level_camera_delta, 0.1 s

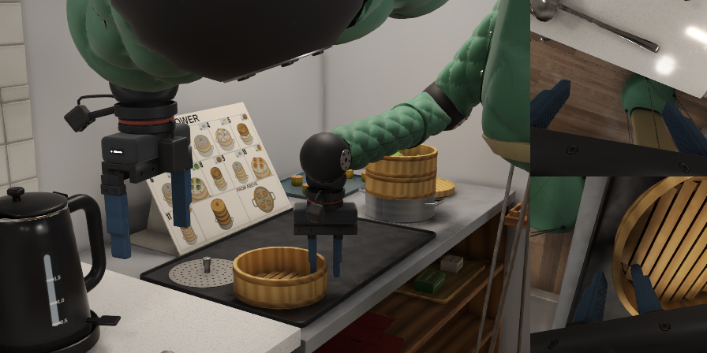R 101 481 1208, 0 100 0, -100 0 4, 30. L -135 265 793, 0 100 0, 45 0 89, 110. Base. Camera 529, 0 25 97, 100 1 0

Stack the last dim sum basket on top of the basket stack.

R500500499500499500470 L500500500
